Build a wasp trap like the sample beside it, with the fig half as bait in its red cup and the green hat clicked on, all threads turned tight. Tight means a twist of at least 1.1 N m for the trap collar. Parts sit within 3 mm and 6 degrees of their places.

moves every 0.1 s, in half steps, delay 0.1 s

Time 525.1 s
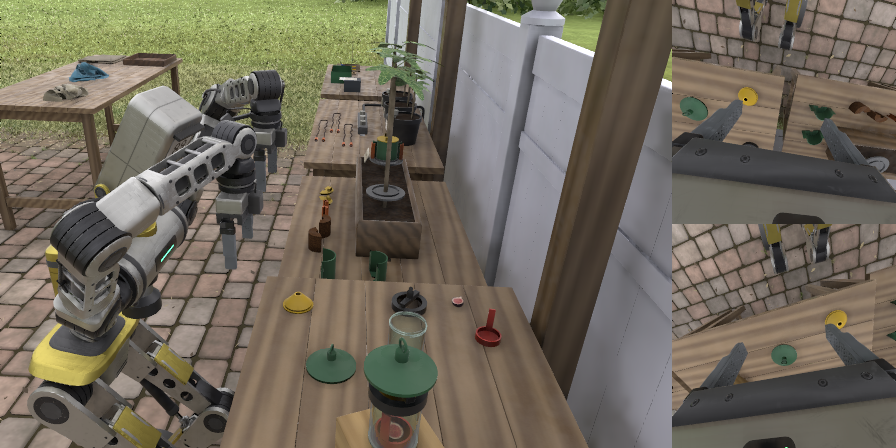C527 R459629473500600500511500599110e417594418 L466619540500600500511500599110e431590598

hold
R508500498
R521500493500500500482
R547502489
R577504484
R596508486e550508532
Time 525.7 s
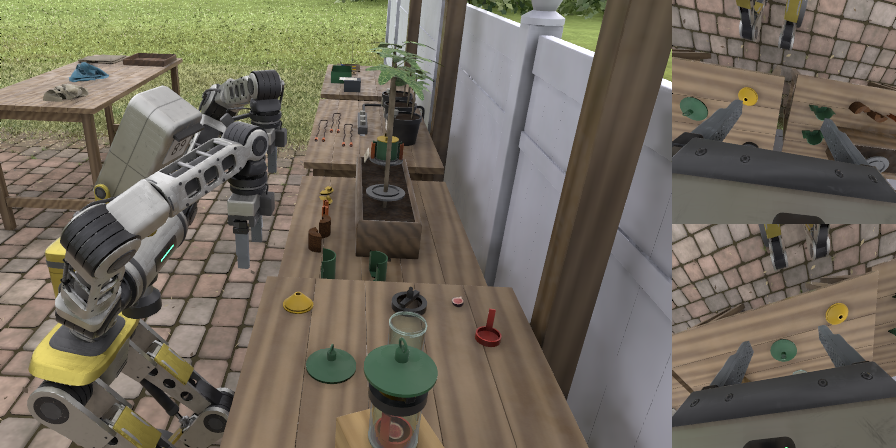C527 R465629472500600500511500599092e420595419 L466619540500600500511500599110e431590598

R609516494e558510544
R605528512e565516553
R593542533e565520557
R568556556e555520554
R538566574e543518547
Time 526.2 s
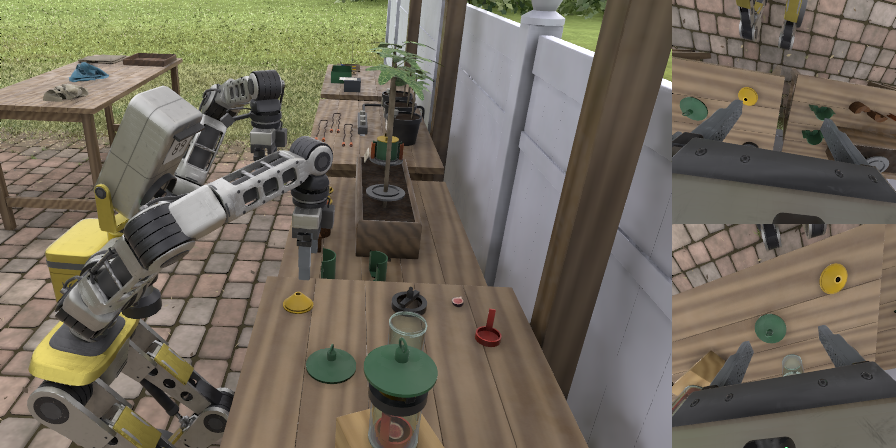C527 R494637475499600500511500599092e437599431 L466619540500600500511500599110e431590598

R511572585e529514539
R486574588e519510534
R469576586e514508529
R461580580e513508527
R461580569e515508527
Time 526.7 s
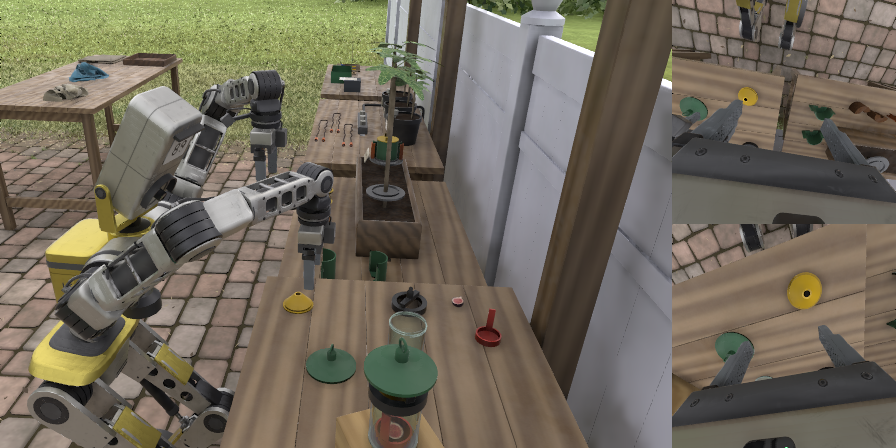C527 R493655495500600500511500599092e445603442 L466619540500600500511500599110e431590598

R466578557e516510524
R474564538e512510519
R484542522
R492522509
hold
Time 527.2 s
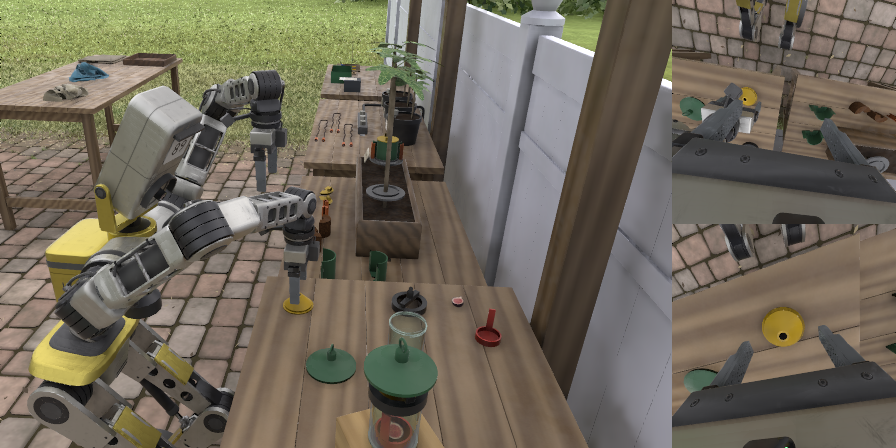C527 R485675509500600500511500599092e448606449 L466619540500600500511500599110e431590598

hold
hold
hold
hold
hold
